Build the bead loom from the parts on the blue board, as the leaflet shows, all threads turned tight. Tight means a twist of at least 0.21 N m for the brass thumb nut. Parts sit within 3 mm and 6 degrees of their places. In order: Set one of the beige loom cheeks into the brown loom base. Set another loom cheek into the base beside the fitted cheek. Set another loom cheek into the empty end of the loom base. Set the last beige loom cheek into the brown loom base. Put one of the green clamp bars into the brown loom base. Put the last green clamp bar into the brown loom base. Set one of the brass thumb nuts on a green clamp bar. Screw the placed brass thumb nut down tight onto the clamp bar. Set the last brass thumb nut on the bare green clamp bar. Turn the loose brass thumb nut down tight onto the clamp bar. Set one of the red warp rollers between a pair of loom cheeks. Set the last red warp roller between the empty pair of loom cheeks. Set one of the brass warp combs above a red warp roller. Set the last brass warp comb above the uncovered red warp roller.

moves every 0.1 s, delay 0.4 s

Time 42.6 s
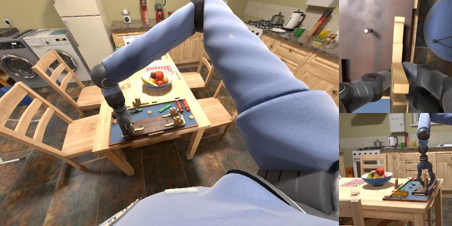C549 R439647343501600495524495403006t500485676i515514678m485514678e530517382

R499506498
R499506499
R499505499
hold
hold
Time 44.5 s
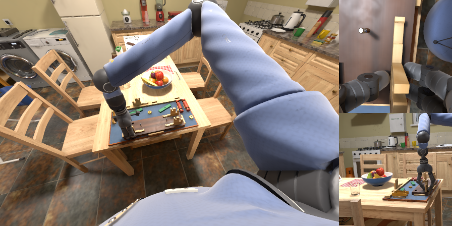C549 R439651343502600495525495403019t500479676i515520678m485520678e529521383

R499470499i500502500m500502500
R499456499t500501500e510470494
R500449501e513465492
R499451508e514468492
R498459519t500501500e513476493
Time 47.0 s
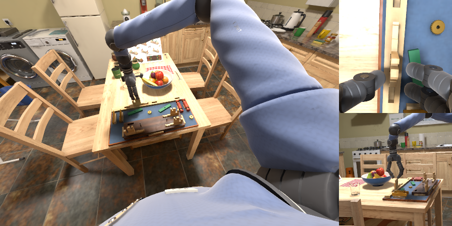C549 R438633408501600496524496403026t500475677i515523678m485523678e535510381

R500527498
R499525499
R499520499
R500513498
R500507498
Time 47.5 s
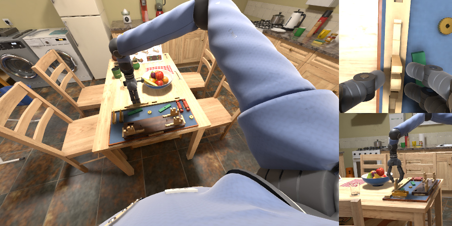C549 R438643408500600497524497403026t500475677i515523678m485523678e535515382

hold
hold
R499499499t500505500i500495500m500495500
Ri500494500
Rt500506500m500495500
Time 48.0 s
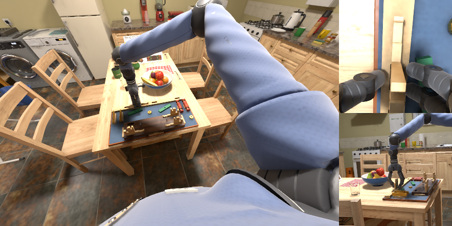C549 R438652408500600497524497403026t500475677i515523678m485523678e534522384

Rt500505500i500494500m500494500
Rt500505500i500494500m500495500
Rt500505500i500494500m500494500
Rt500501500i500499500m500498500
Rt500507496i500494497m500494497
Rt500515493i500489495m500489495
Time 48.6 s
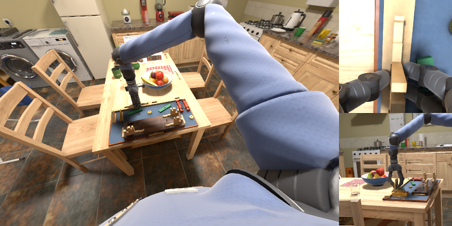C549 R438652408500600497524497403013t500482677i515517678m485518678e534522384

Rt500520490i500485493m500485493
Rt500519491m500486494
hold
Rt500518492
hold
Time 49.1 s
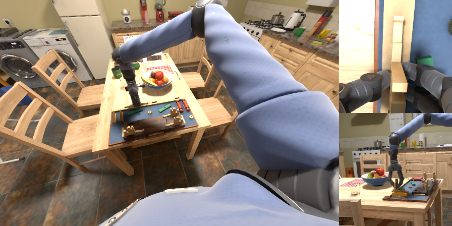C549 R438652408500600497524497403007t500484676i515514678m485514678e534522384

hold
R500494499
R500488499
R499482499e500491498
R499480497e500488497
R499481487e501488497
R498485474
R497492459499500500500
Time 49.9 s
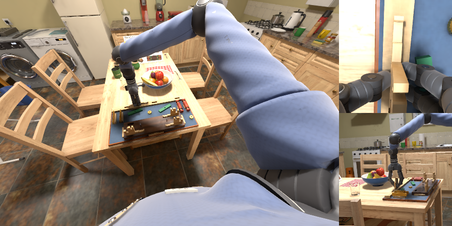C549 R438650408500600497524497403006t500485676i515513678m485514678e535521384

R496496449
R496498444499500499500
R495499442498500499500e492500499
R495500444
R496501449498500499500
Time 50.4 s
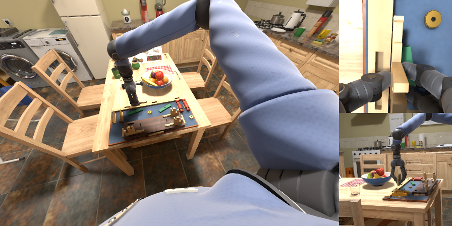C549 R437642398500600497524497403006t500485676i515513678m485514678e537515382

R497505460
R498508474
R499506487
R499502496
hold
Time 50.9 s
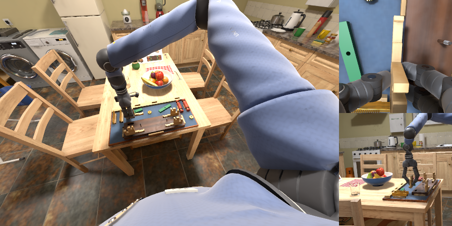C549 R435643369501600496524495403006t500485676i515513678m485514678e534515382

hold
R500501500500501500500
R500503500
R499504500
R499503499
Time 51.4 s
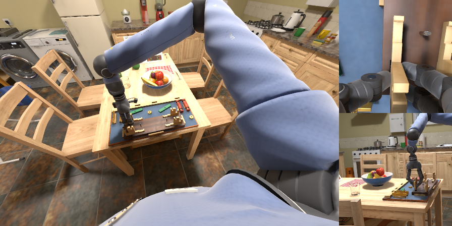C549 R434645362501600495524494403006t500485676i515513678m485514678e532518383

R499503499
R500504499
R500505499
R500506498
R499506499
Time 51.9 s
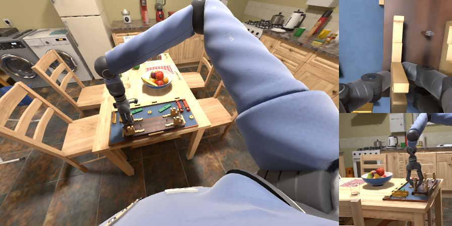C549 R434647363501600494523494403006t500485676i515513678m485514678e532519383

R499505499
Re499501500
R499500499
hold
hold
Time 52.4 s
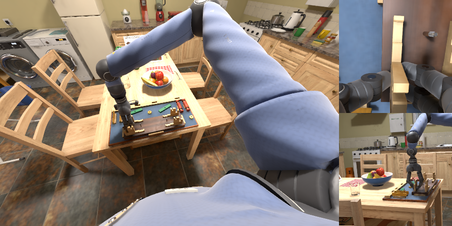C549 R434651363501600494523494403006t500485676i515513678m485514678e531521383

Rt500509496i500493497m500493497
Rt500499500i500499500m500499500
Rt500498500i500501500m500501500
Rt500497500i500502500m500502500
Rt500497500i500504500m500504500
Rt500494500i500507500m500506500
Rt500493501
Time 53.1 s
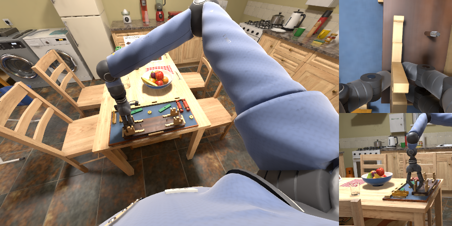C549 R434651363501600494523494403009t500484676i515514678m485515678e531521383

hold
R500499498t500498500i500501500
hold
R500493499t500501500
R499482499
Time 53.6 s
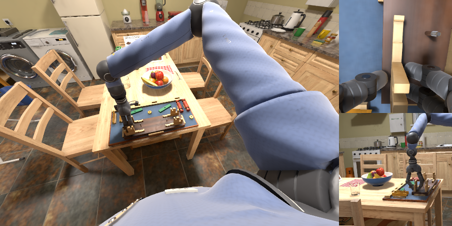C549 R434651363501600494523494403022t500477676i515521678m485521678e531521383

R499469500500501500500t500492500i500509500m500509500
R499459501500503499500t500483500i500517500m500518500e507475495
R499455507500510499500t500476500i500524500m500524500e510476495
R499459515501520500500t500474500i500527500m500527500e513481496
R499470522501529500500t500473500i500527500m500527500e513488498
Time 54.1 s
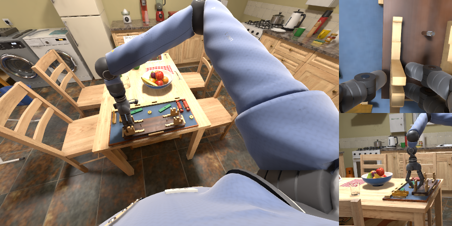C549 R434647362501600494523494403023t500476676i515522678m485522678e531519383

R499481526501533500500t500475500i500525500m500525500e508485496
R499490526501534499500i500517499e503490497
R499495525502534499500e503501501
R499499525502534499500m500503499e503510504
R499503526502534499500i500501500e501511504
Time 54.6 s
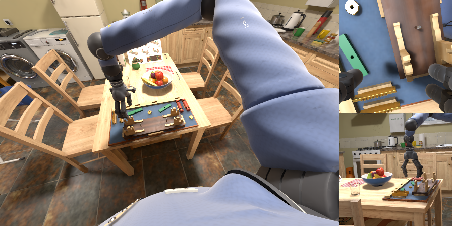C549 R434627370499600495489495401096t500440677i515558679m485558679e537508381

R498508526502534499500e495502500
R498515525502534499500e491504500
R499525519502527499500
R500537511501516500500
R500540505501507500500
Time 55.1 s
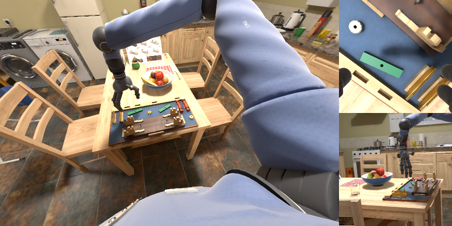C549 R434627385499600498431498427120t500428677i515571678m485570678e539508380

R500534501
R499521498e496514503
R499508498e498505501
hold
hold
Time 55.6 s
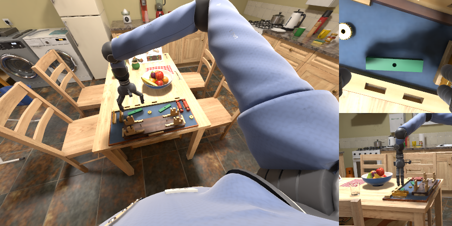C549 R434644393500600499411499455121t500428677i515571678m485571678e535517383

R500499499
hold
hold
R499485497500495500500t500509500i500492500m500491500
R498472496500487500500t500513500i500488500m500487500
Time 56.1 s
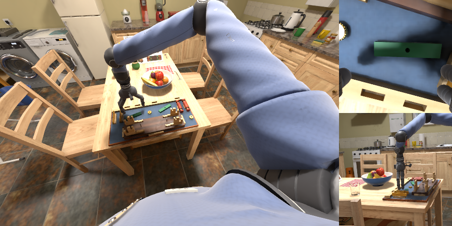C549 R434648393500600500411500455121t500428677i515571678m485571678e534520384

R498469495500476500500i500488500m500487500
R498475493499466500500t500506500i500488500m500487500e498474492
R498481492499461500500t500503500i500488500m500487500e496475491
R497486492499459500500t500504500i500488500m500488500e494479492
R498491491499459500500t500507500i500488500m500488500e493483493
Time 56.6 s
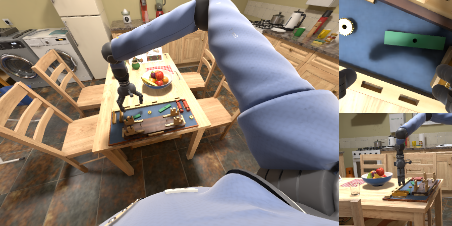C549 R434640392499600500418499443102t500437677i515562678m485561678e535516382

R497493492499459500500t500509500i500488500m500488500e492484493
R498495491499460500500t500509500i500489500m500495500e491485492
R497495492499460500500t500511500i500495500m500495500e490485492
R497497491499459500500t500512500i500496500m500497500e488486491
R497498492500459500500t500501500m500498500e487486491
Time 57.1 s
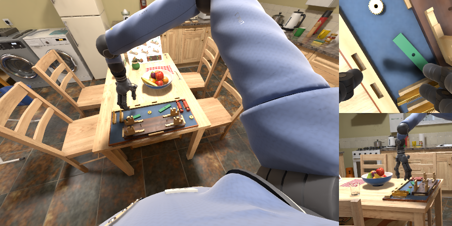C549 R433633388500600498477498403076t500445677i515545678m485543678e533503378

R498499492500459500500t500506499i500492499m500492499e486487491
R497499491499460500500t500502500i500499500m500499500e485486490
R498502491499460499500t500510498i500496499m500496499
R497502491500459499500t500503500i500503500m500502500
R497503491500459500500
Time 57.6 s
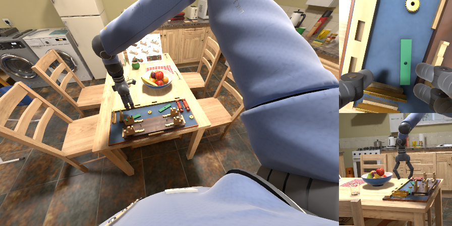C549 R432632384501600498551497414056t500457677i515536678m485536678e527494373

R498505492500460500500
R498509492500460499500
R498513491500459499500e487505498
R497521491500460500500e489513503
R498529492500463500500e493525511
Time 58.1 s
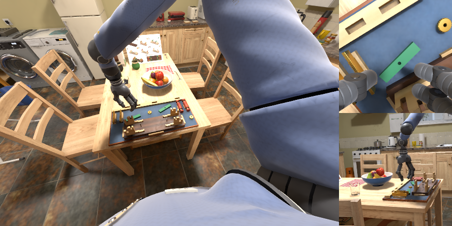C549 R431634380504600499596496473049t500463676i515535678m485534677e519486367

R498531494500475499500e493529513
R499529496500487500500
R499520498
R500511498501499500500
R500505499e500510505
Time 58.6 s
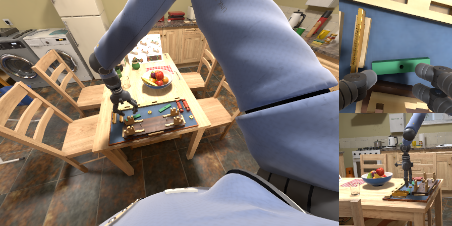C549 R430645376505600502590495543049t500463676i515535678m485535677e512489367

R500504499500500500500e504513508
R502502501e508514509
R504500502e510512508
R507499503e510507506
R510499504
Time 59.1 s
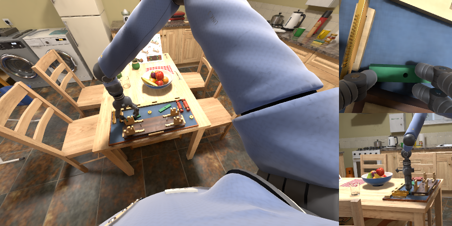C549 R430654376505600503587495549049t500463676i515535678m485535677e510497370

R509499504
R506499503
R502496501
R499490499t500496500i500505500m500506500
R498479498t500487500i500513500m500514500
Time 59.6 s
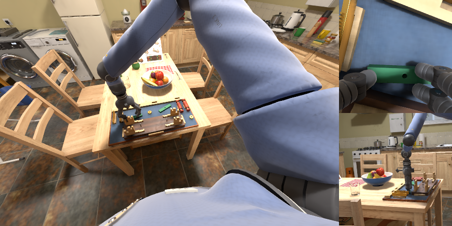C549 R433654378504600503587495549050t500463676i515535678m485535677e516500373

R499467499t500479500i500521500m500521500
R500453499t500475500i500525500m500525500
R501446500t500478500i500524500m500524500
R505455503499500502500t500485500m500516500e522474492
R509474505498500503500
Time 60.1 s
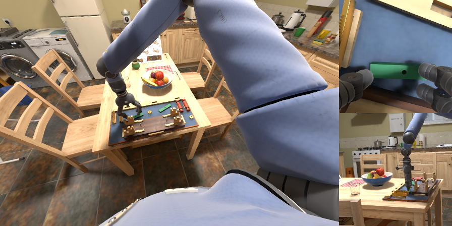C549 R434648378505600503587495549066t500455677i515543678m485543678e518497372

R509511504498500502500
R504543502498500501500
R500551500
R499539499
R500520498
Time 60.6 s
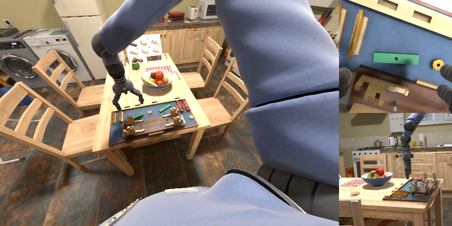C549 R437628381501600502587498549120t500428677i515570678m485570678e528483369

hold
hold
hold
R500505499
R500511499500500501500e498508503
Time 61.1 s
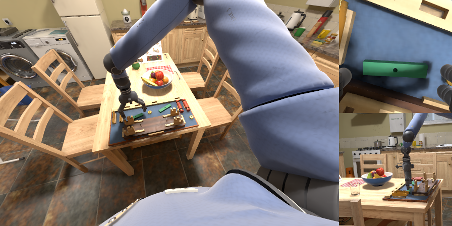C549 R438648380501600500587499549120t500428677i515571678m485571678e526497374

R500516499
R500517499
R500515499
R500510499
R499505498
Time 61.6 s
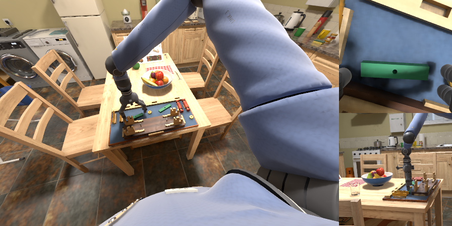C549 R438651381500600500587500549120t500428677i515571678m485571678e526499375

R499502498
hold
hold
Rt500506500i500495500m500496500
Rt500507500m500495500
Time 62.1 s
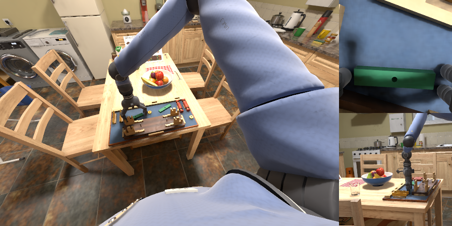C549 R438658380500600500587500549120t500428677i515571678m485571678e525503377

Rt500505500i500495500m500495500
Ri500494500m500494500
Ri500494500m500494500
Rt500501500i500494500m500494500
Rt500499500i500499500m500499500
Rt500503500i500498500m500498500
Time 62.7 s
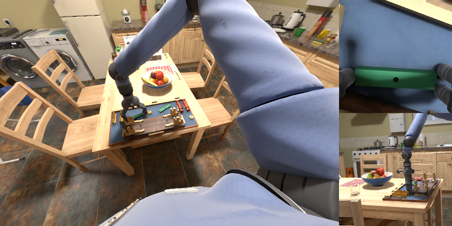C549 R438658380500600500587500549110t500434677i515566678m485566678e524504377

Rt500508501i500495501m500496501
Rt500510501i500493501m500494501
Rm500493501
Rt500510500i500491500m500491500
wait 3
R499498499
R500493499
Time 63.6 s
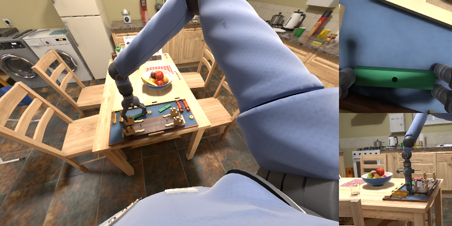C549 R438658380500600500587500549105t500434677i515562678m485562678e524504377

R500487499500501500500
R503476498500503500500
R508468497500508500500
R520467495500519500500
R531471492500530500500e539488501
R538480491500536500500e543494503
R540487490500538499500e542500504
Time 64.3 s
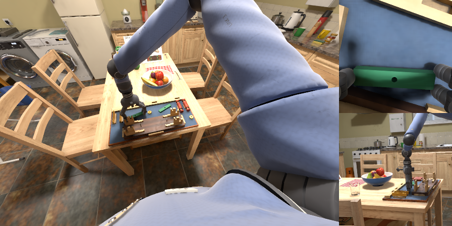C549 R439652380500600500588500547105t500434677i515561678m485561678e527500376

R540494489500538499500e540504504
R539497489500537499500
R539498489500537499500
R540499490500538499500
R540499490500538500500e539507499
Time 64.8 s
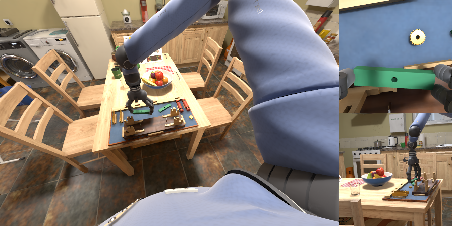C549 R455640377499600501600501495105t500434677i515561678m485561678e547494376

R540499490500538499500
R538498490500536499500
R535500490500534499500
R527502492500527499500e526506497
R518504494500518499500
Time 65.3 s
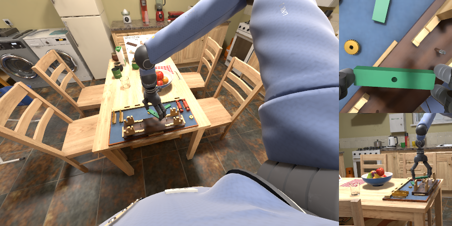C549 R477639371500600501573501431105t500434677i515561678m485561678e570497376

R509502497500509499500
hold
hold
hold
R499501498500500500500
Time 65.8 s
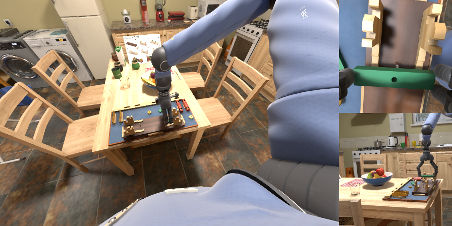C549 R493640367501600501526501404105t500434677i515561678m485561678e585500374

R499503498500500501500
R499503499
R499503499
R499505498
R499507498
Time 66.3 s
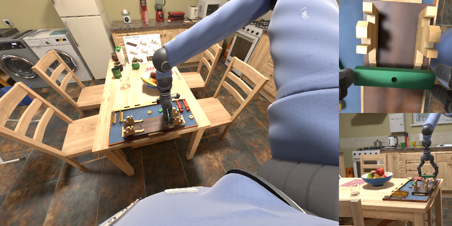C549 R494641367501600501524500403105t500434677i515561678m485561678e586501375

R500510499
R500512499
R500510499
R499507499
R499504499
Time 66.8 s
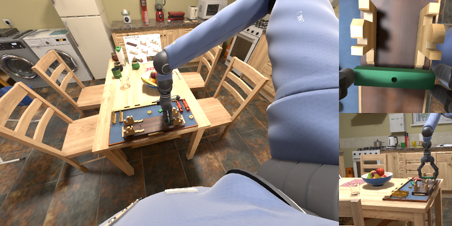C549 R494644367500600501524501403105t500434677i515561678m485561678e586503376

hold
hold
Rt500508500i500494500m500495500
Rt500503500i500498500m500498500
Rt500499500i500501500m500501500
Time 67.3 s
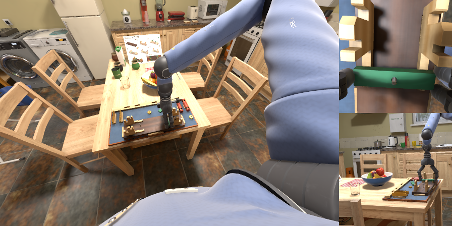C549 R494649367500600501524500403105t500434677i515561678m485561678e585507377

Rt500498500i500502500m500502500
Rt500497500i500503500m500503500
Rt500496500i500504500m500504500
Rt500495500i500507500m500507500
Rt500497500i500505500
Rt500499500
Rm500501500
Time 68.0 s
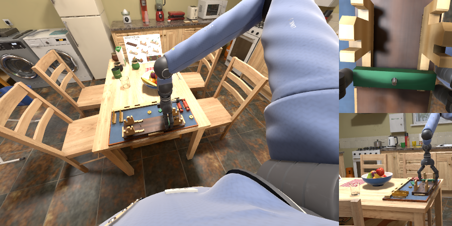C549 R494649367500600501524500403111t500431676i515564678m485564678e585507377

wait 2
R499496499t500506500i500495500m500495500
R499485499t500513500i500487500m500487500e505491496
R499472499i500487500m500487500e507480491
R499459501500499500500t500508500i500487500m500487500e512474487
R499452507500497500500t500504500i500487500m500487500e514471484
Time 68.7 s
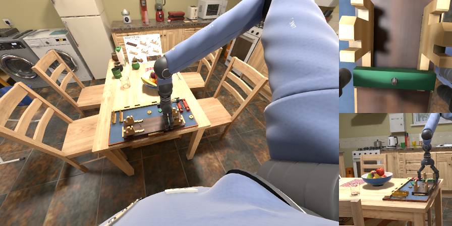C549 R494649367500600501524501403119t500428676i515569678m485570678e585507377

R497459523499491500500t500504500i500488500m500488500
R494472540499485499500t500506500i500488500m500488500
R492486552499482499500t500508500i500488500m500488500e495495499
R492495554500480500500t500511500i500488500m500488500e490499502
R493504551500481500500t500512500i500488500m500488500e487504506
